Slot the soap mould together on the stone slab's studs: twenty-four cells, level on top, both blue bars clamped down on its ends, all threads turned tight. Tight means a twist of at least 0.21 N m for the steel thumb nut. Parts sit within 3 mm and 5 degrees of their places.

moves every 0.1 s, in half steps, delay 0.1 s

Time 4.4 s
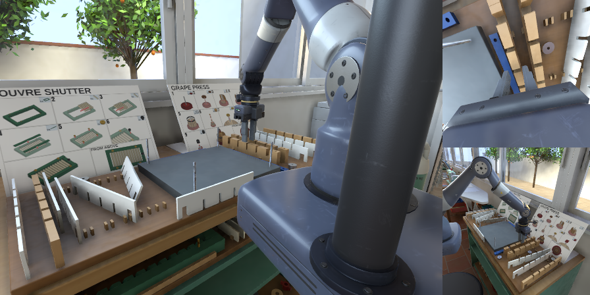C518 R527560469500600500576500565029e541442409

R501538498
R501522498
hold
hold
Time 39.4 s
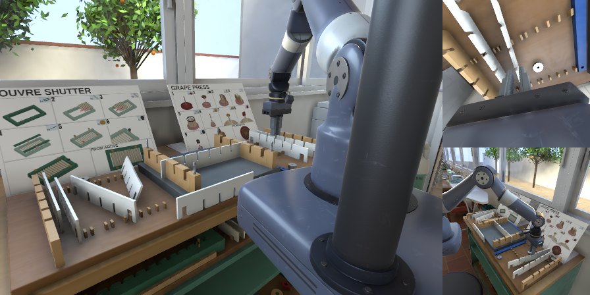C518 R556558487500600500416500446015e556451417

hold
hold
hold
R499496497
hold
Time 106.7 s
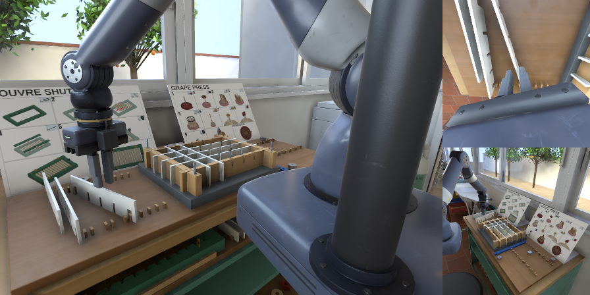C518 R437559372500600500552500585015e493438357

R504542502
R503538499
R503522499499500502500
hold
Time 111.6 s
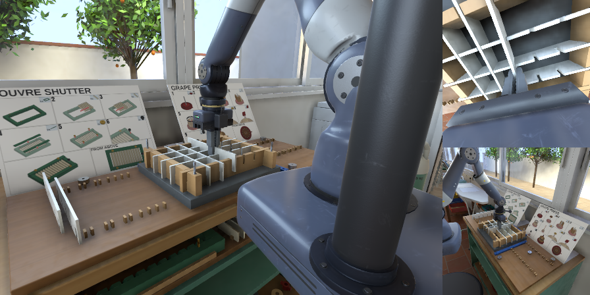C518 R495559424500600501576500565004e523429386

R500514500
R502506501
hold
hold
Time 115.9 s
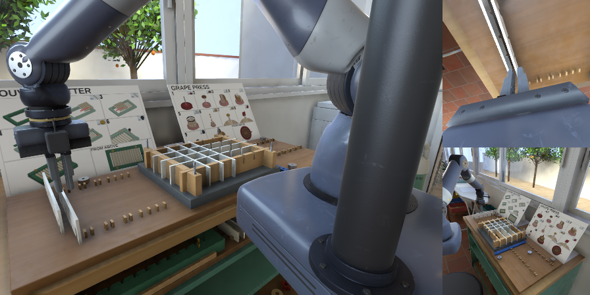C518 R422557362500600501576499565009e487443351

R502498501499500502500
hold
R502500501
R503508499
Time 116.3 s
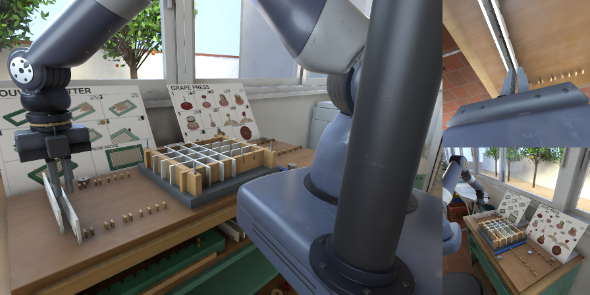C518 R422558362500600500576500565009e486444351

R503516499
R503520499
R502524501
R502530501
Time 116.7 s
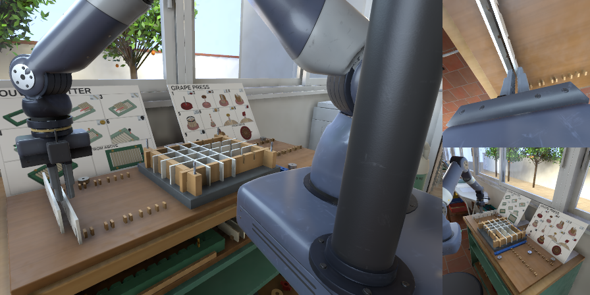C518 R422561362500600500576500565009e485445352

R502532501
R503520499
hold
R503498499
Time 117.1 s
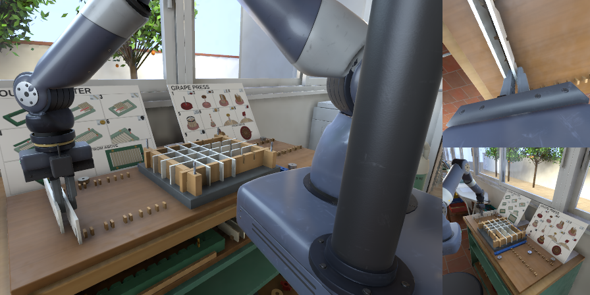C518 R422567362500600500576500565009e482449352

R502498501499498502491
hold
R502498501500500500500
hold
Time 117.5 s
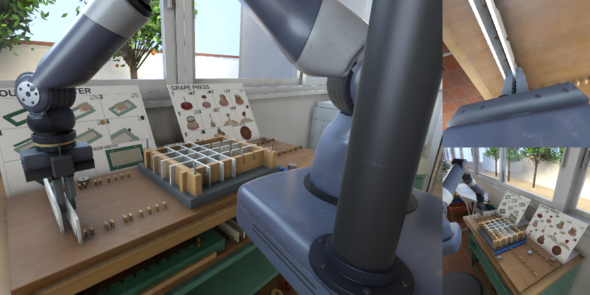C518 R422567362499600500576501565005e483449352

hold
hold
R503478499
R503454499
R503428499
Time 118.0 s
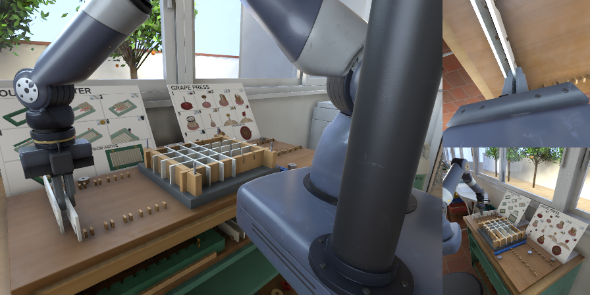C518 R422562362499600500576501565004e485446352

R504412502
R511400510
R525406521
R549432540
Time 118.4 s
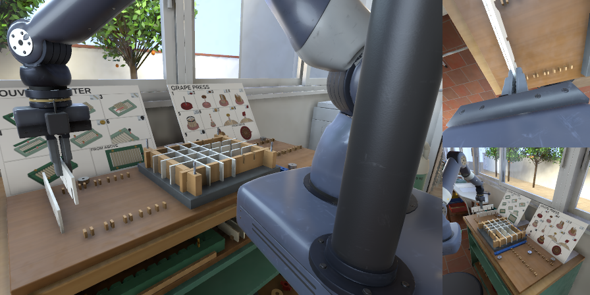C518 R425542364499600500576501565004e494435352

R570460557
R579482566
R582494568
R582498568
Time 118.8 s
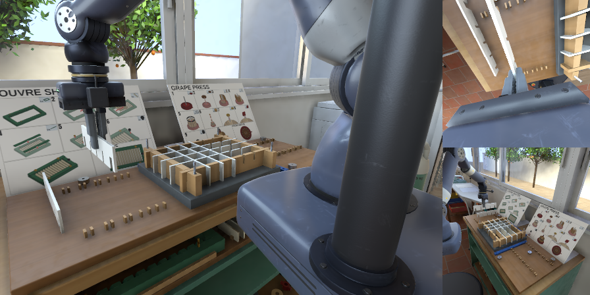C518 R438537376499600500576501565004e503428355

R584498569
R583498571
R582498568
R581500567
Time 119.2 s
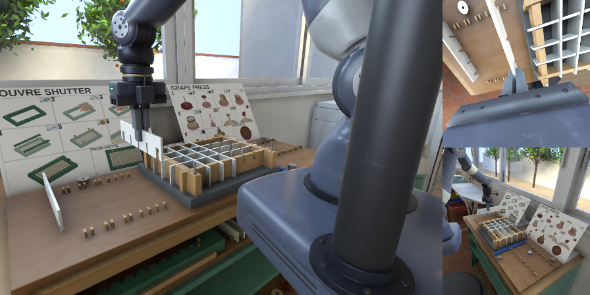C518 R459537393499600500576501565004e516422363

R582500568
R584498569
R582498568
R582498570
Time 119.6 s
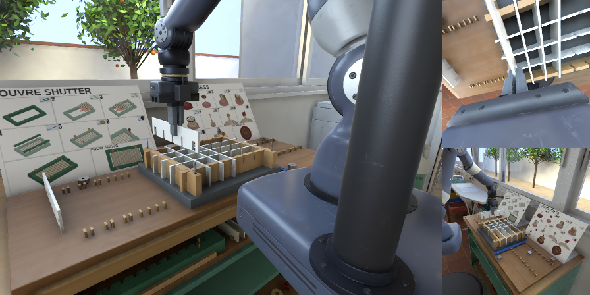C518 R474537406499600500576501565004e522420367

R580498569
R581498567
R581502567
R576514562
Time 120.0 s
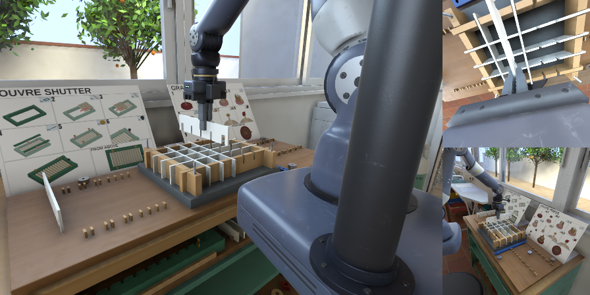C518 R494537423499600500576501565004e531420374

R564528554
R541538534
R518540513
R505526503
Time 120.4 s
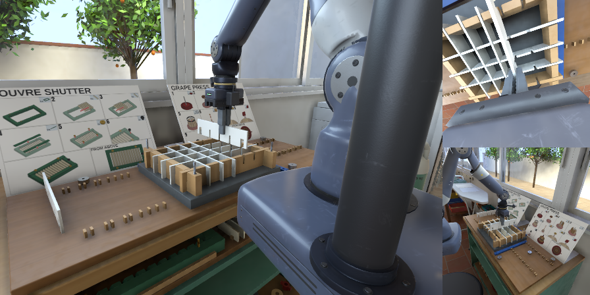C518 R504545431499600500576501565004e532423382

hold
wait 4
R500500500
hold
hold
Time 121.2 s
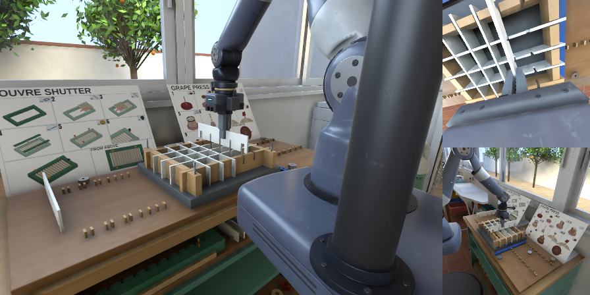C518 R504546431499600500576500565004e532424383

hold
R501516498
R501534498
R500536500
R500530500
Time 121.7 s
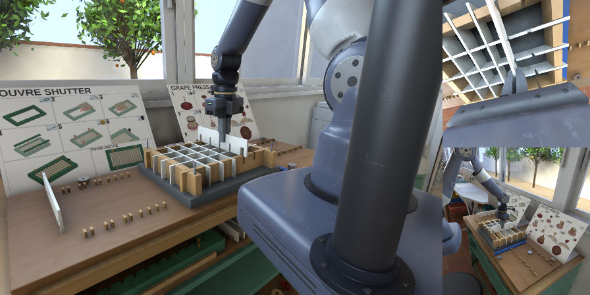C518 R503550431499600500576500565004e531425385

R500524500
R501522498
R501524498
R501528498
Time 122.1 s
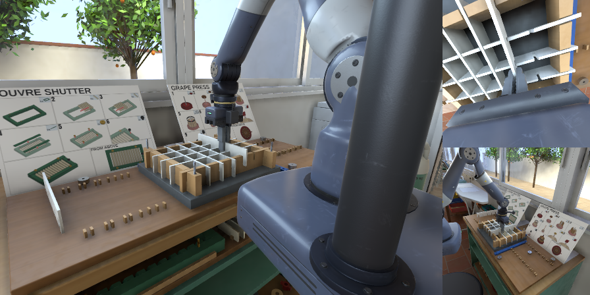C518 R503557431499600501576500565004e528429389

R501522498
R500514500
R501508498
hold
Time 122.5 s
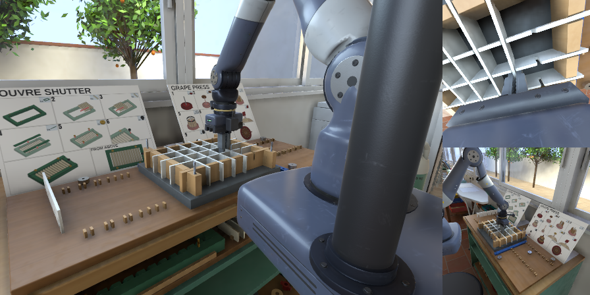C518 R503561431499600500576500565004e527431391

hold
R500500500
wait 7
R501500498500500500511
hold
hold
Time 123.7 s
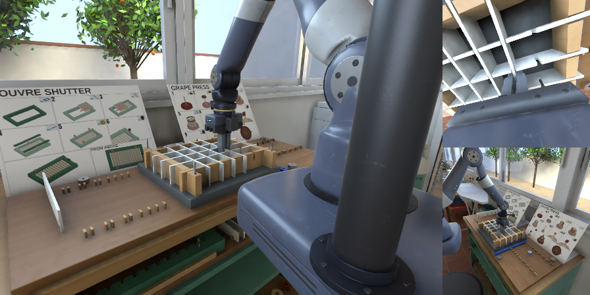C518 R503561431499600500576500565010e527431391

R502498501
hold
hold
R501496498
R501486498
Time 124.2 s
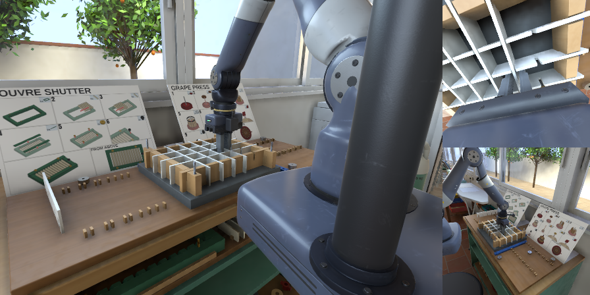C518 R503561431499600500576500565015e527431391

R501472498
R503454499
R494446495
R465456476
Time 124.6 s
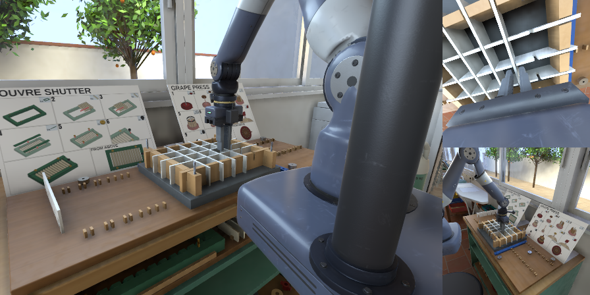C518 R503553431499600500576500565015e529428388

R437476455
R420490445
R415496442
R415498442
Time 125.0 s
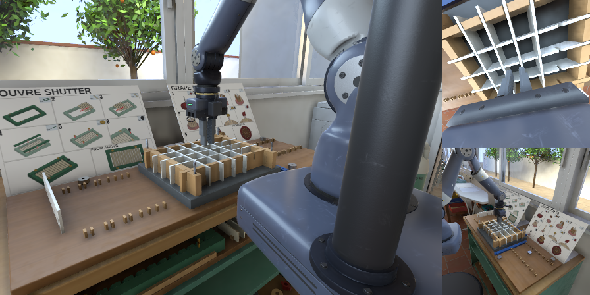C518 R486549420500600501576500565015e523425379

R417500443
R415500442
R415500442
R413498441
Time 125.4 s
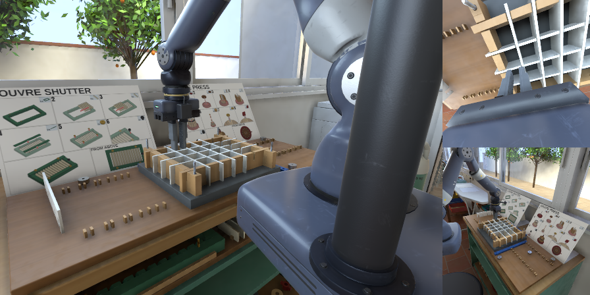C518 R467549407500600501576500565015e513427373

R415500442
R414500444
R414500444
R417498443
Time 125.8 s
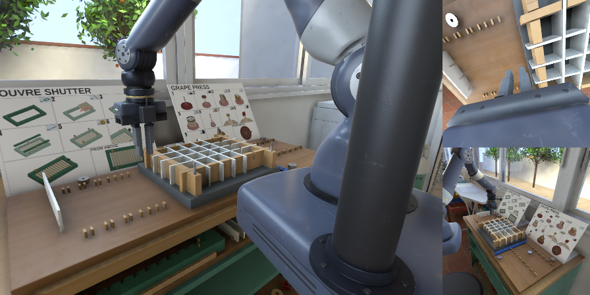C518 R448549395500600500576500565015e503432367

R413498441
R417498443
R417498443
R414500444
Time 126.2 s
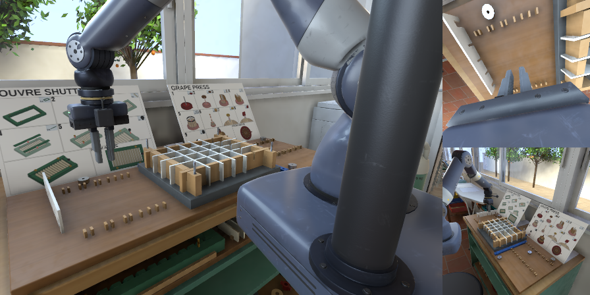C518 R429549382500600500576500565015e493438361

R416504445
R423516448
R436530454
R463540475
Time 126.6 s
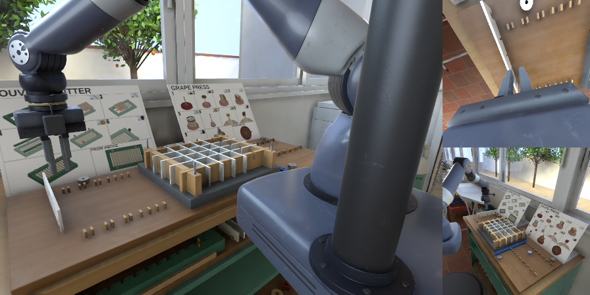C518 R412553371500600500576500565015e483449356

R487538491
R498520499
hold
R503498499
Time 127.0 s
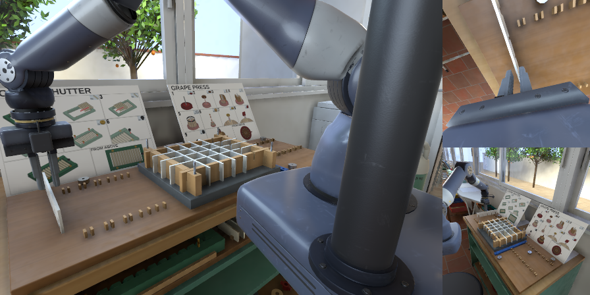C518 R410558369500600500576500565015e480453355

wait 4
R502496501
hold
hold
R503502499
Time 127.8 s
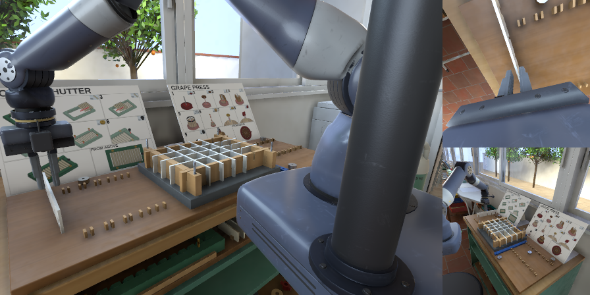C518 R410558369500600500576500565015e480453355

R503518499
R504534500
R504540500
R502536501
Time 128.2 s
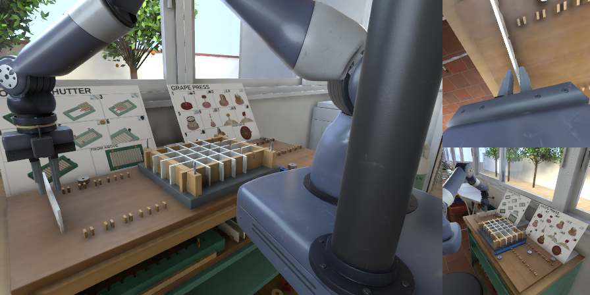C518 R410563369500600500576500565015e478456356

R502522501
hold
hold
R501496498500500500485
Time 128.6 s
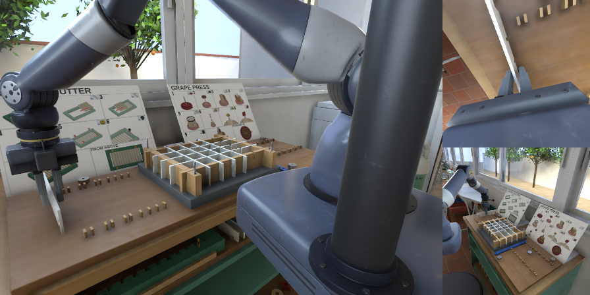C518 R410567370500600500576500565015e477458356

R501498498
hold
hold
hold
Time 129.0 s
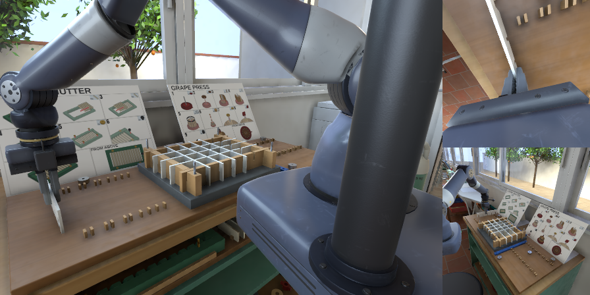C518 R410567369500600500576500565005e477458356

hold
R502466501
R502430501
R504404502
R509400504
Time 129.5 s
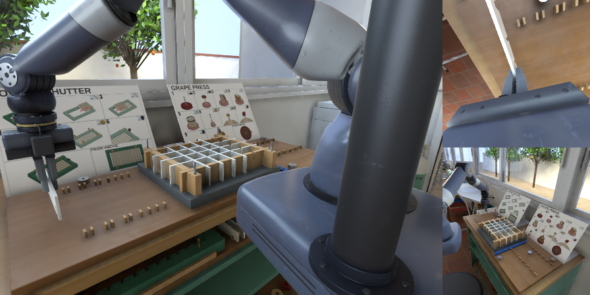C518 R410555370499600500576500565004e481451355

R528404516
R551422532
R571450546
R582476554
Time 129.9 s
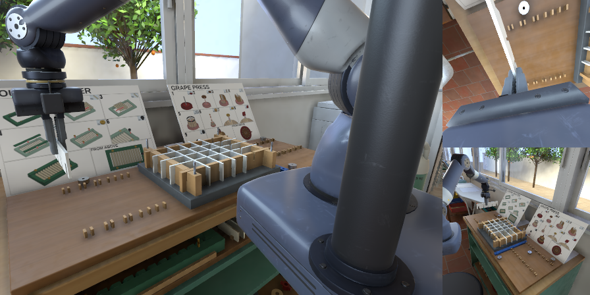C518 R417539375499600500576501565004e489441356

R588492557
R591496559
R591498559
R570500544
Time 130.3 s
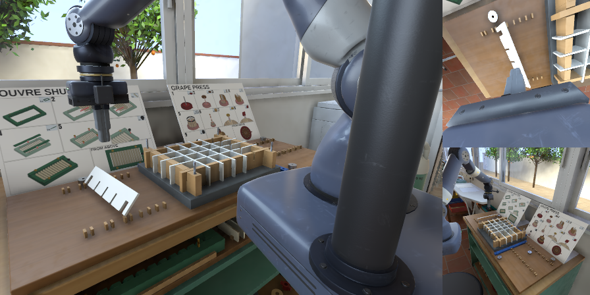C518 R439537389499600500576501565000e504430362

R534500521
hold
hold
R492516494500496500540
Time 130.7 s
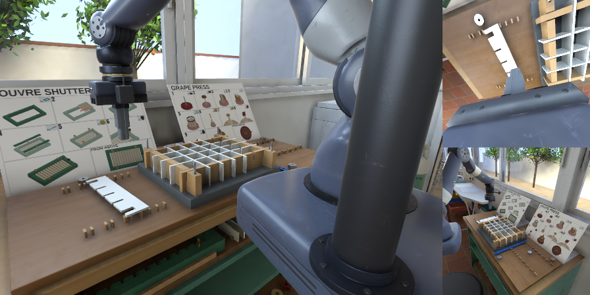C518 R443537392500600500576500565000e506429363

R479538488500492500540
R468558484500490500540
R466568483500490500540
R474570485500492500540
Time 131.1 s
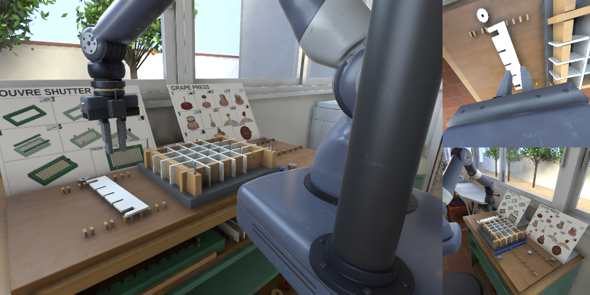C518 R436549389500600500571500570029e497436364

R485564490500494500533
R492556494
R497546496
R501526498
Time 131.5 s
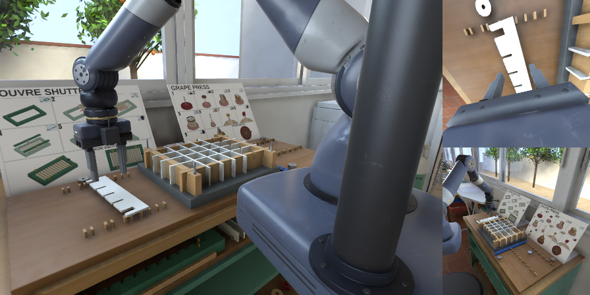C518 R434561387501600500569500572061e491442365

hold
hold
R502514501
R500532500501500503500
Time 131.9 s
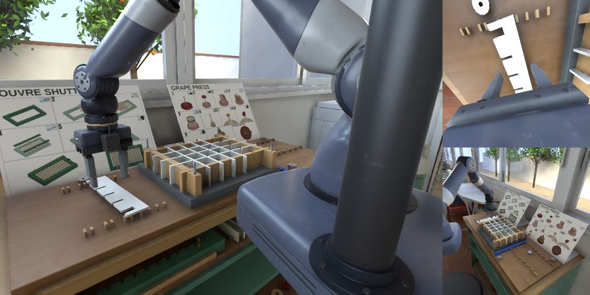C518 R434564387500600500569500572062e489445366

R501540498
R503534499
R503522499
hold
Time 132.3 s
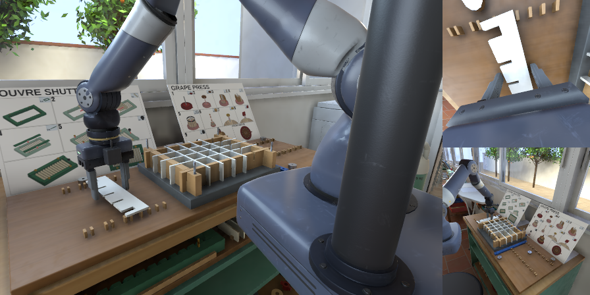C518 R433572387499600500569500572062e486449367

hold
R503498499500500500460
R502498501500500500460
R502498501500500500460
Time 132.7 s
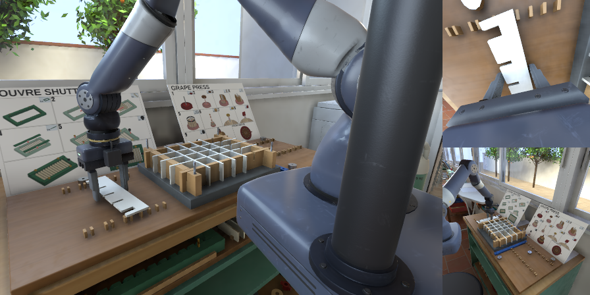C518 R433572387499600500569500572050e486449367

R503498499500500500460
R503498499500500500490
R503498499500500500490
R502498501500500500490
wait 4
R503480499
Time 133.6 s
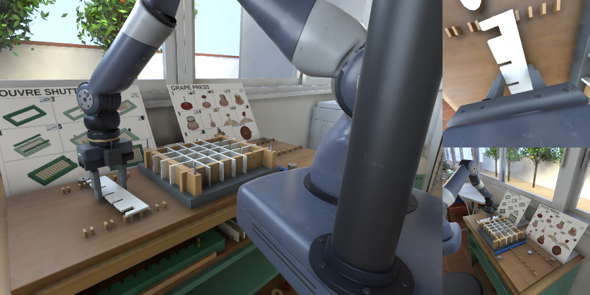C518 R433572387500600500569500572049e486449367

R503460499
R501438498
R502422501
R513408509
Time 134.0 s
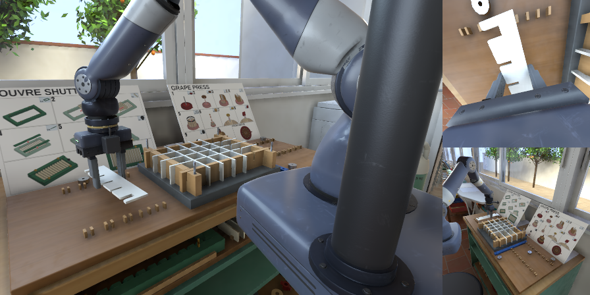C518 R433562387499600500569500572049e489444366

R528406521
R549426540500502500500
R572456558
R582480568498504499500
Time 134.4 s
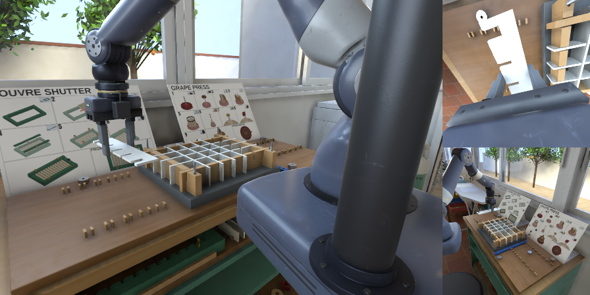C518 R441545394499600500570500571049e500433365

R584494569
R584500569501504498500
R586498570
R586498570500504500500
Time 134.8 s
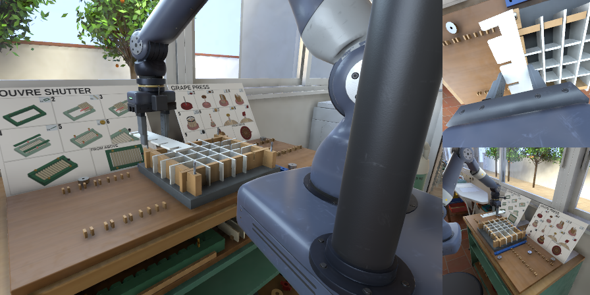C518 R459544409499600500572501570049e510428372

R584498569500504500500
R586498570501504498500
R586498570503504499500
R586500570502504501500
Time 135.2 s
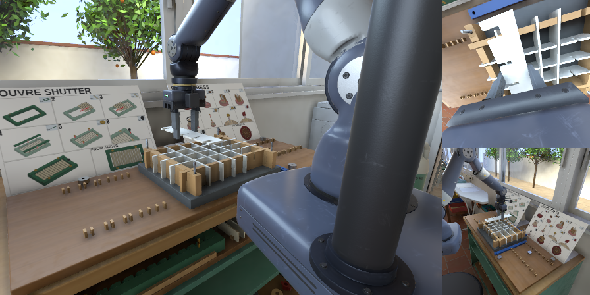C518 R478543424499600500574501567049e519427378

R582502568500504500500
R577512565501504498500
R568526556
R543540535501502498500
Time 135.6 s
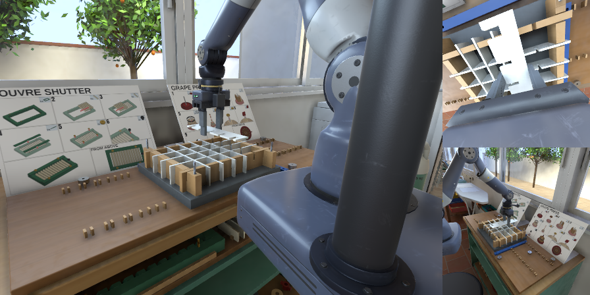C518 R497547440499600500576500565049e528428388

R520542514
R505526503
R503506499
hold
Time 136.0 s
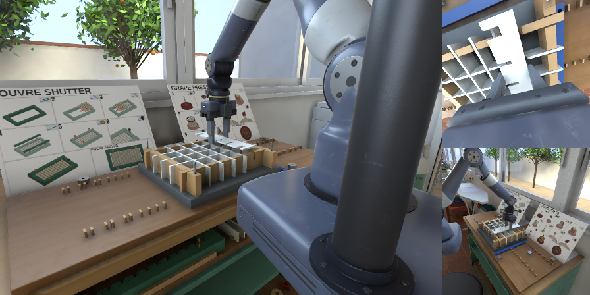C518 R499553443500600500576500565049e527431392

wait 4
R499500497
hold
R501498498
hold
